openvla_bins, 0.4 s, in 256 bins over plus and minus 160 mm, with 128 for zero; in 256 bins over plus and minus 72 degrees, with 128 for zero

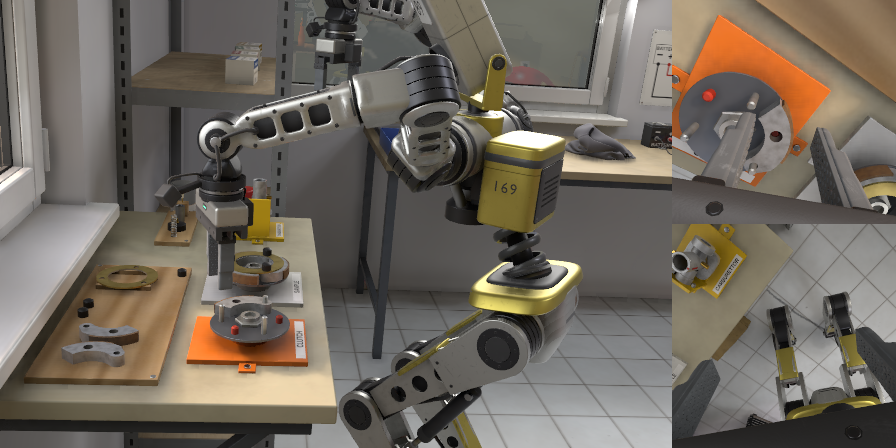R 0 -270 1544, -7 95 31, 54 -22 81, 110. L -173 75 1085, -7 95 31, -42 -31 86, 46. Base. Camera 502, 7 -95 -31

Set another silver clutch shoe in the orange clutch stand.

128 128 128 128 128 128 255 50 137 93 128 116 124 148 128 128 128
